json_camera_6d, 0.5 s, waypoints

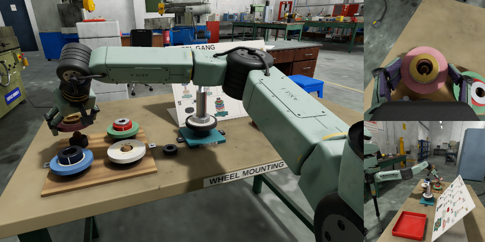R -318 4 669, -39 50 77, 76 -29 58, 99. Base. Camera 359, -3 -90 -42
{"arm": {"position": [-0.318, 0.004, 0.669], "rotation": [-0.511, -0.818, 0.264, 0.764, -0.292, 0.576], "gripper": 0.099}, "base": [0.000, 0.000, 0.000]}

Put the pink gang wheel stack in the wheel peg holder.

{"arm": {"position": [-0.318, 0.020, 0.676], "rotation": [-0.517, -0.815, 0.261, 0.759, -0.296, 0.580], "gripper": 0.090}, "base": [0.000, 0.000, 0.000]}
